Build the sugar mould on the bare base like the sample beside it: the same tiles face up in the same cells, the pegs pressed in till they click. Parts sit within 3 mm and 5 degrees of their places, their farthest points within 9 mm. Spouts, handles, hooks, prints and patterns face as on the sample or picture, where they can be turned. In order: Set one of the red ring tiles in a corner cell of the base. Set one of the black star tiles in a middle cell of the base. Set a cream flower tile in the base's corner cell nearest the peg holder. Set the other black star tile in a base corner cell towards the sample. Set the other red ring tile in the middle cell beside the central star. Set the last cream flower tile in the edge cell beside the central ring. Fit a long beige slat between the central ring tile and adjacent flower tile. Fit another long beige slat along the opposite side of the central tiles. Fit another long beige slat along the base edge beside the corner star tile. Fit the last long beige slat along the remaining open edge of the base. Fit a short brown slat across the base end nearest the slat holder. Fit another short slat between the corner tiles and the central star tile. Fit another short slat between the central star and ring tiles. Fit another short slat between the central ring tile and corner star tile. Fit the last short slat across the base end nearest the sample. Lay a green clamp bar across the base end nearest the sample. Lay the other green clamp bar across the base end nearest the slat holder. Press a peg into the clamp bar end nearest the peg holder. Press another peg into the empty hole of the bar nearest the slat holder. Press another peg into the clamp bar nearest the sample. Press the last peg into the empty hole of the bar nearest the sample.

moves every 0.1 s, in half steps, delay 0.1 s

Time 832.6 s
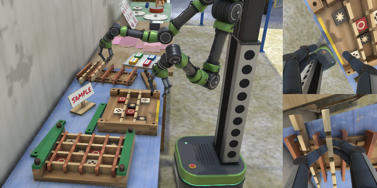C527 R438701772498600495597500476006t500488644i512511646m488512647e542655768 L524682611497600498421499561059t500539646i512462647m488462647e594678643

R502484500
hold
R502496500498500500500
hold
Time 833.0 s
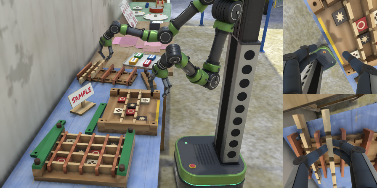C527 R438698772498600494597500476006t500488644i512511646m488512647e542655769 L524682611497600498421499561059t500539646i512462647m488462647e594678643

hold
R508484491
R517472477
R532466449
